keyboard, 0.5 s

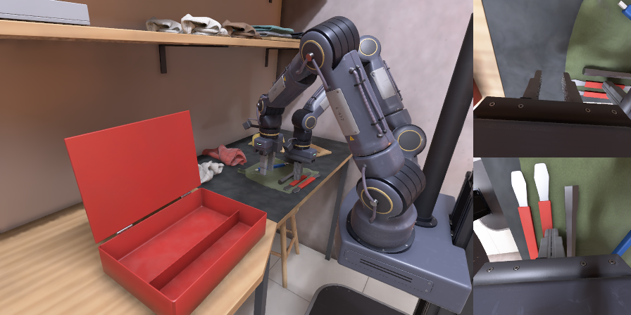R 245 450 926, 0 100 0, -76 0 65, 0. L 114 383 840, 0 100 0, 63 0 77, 34. Base. Camera 471, 1 38 93, 100 -2 0

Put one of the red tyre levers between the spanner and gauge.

R> d1 r5 s2 z15
